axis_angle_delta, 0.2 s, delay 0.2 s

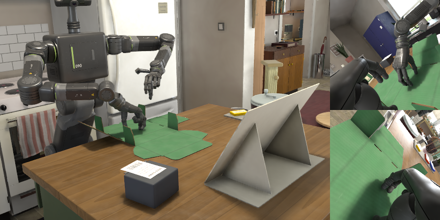R 489 -28 19, 19 2 -98, 6 100 3, 55, tips 14 11 124, 23 81 126, 6 81 125, -10 40 66, -22 39 60. L 398 144 132, 37 -45 -81, -51 63 -59, 55, tips 15 -12 124, 23 -81 125, 6 -82 125, -10 -40 66, -21 -39 60. Base. Camera 1648 -891 521, -71 65 -28, 68 73 -4

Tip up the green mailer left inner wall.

right position: -0.1 -0.1 -1.2; rotation: 0.80 0.58 0.14 0.6; gripper: 5.1; thumb: 0.2 0.5 0.1; index: 0.0 0.0 0.0; middle: 0.0 0.0 0.0; ring: 0.0 0.0 0.0; little: 0.0 0.0 0.0
left position: 0.5 2.7 -1.3; rotation: -0.82 -0.11 0.56 0.7; thumb: 0.0 0.0 0.0; index: 0.0 0.0 0.0; middle: 0.0 0.0 0.0; little: 0.0 0.0 0.0
base: 0.0 0.0 0.0
